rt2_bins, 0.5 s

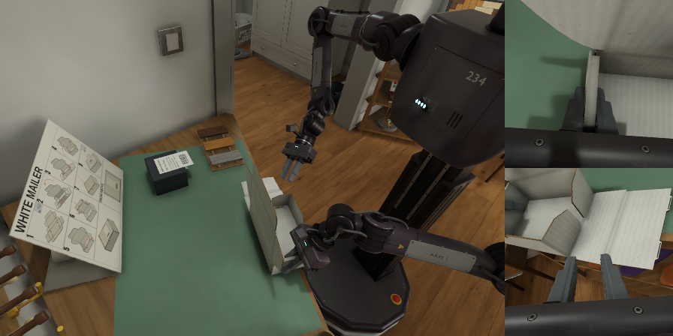R 339 -232 832, 70 45 -55, 24 -88 -40, 26. L 506 32 806, 54 -10 -83, -18 -98 0, 9. Base. Camera 790 290 1529, -36 -61 -70, -89 46 6

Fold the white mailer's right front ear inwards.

0 112 121 116 170 109 68 158 128 128 128 128 128 128 241 128 128 128
